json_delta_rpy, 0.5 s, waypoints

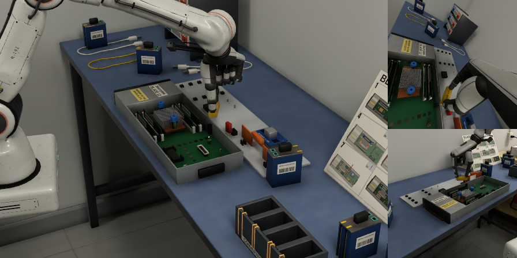R 638 86 981, 0 1 -100, 37 93 1, 25, tips 21 29 178, 22 85 180, 9 64 89, -14 60 79, -31 59 72. Base. Camera 286 -1494 1805, 16 86 -49, 98 -19 -2

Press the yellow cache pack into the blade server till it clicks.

{"arm": {"position": {"x": -29.7, "y": -28.8, "z": 1.3}, "rotation": {"roll": -0.3, "pitch": -0.3, "yaw": -31.5}, "grip": 0.07, "thumb": {"thumb_x": 2.0, "thumb_y": 26.5, "thumb_z": -5.6}, "index": {"index_x": 4.4, "index_y": -27.8, "index_z": -9.8}, "middle": {"middle_x": 0.0, "middle_y": -0.1, "middle_z": -0.3}, "ring": {"ring_x": -0.4, "ring_y": 0.0, "ring_z": 0.1}, "little": {"little_x": 0.8, "little_y": -0.5, "little_z": 0.6}}}
